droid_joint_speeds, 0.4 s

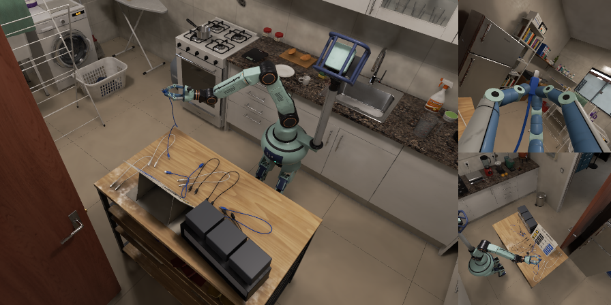R joints 47 19 102 -4 -44 94, 502 -521 473, 72 -68 15, -70 -71 7, 6, tips 0 -17 146, 7 6 146, -4 7 143. Torso joints 291. Base. Camera 1502 632 1574, -57 -40 -72, -62 78 6

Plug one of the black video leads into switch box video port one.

[0.17, 0.02, 0.45, -0.33, -0.29, 0.18, 0.92, 0.000, 0.016, -0.012, -0.015, -0.008, -0.017, 0.017, -0.008, -0.015, 0.000, 0.000, 0.000, 0.000]
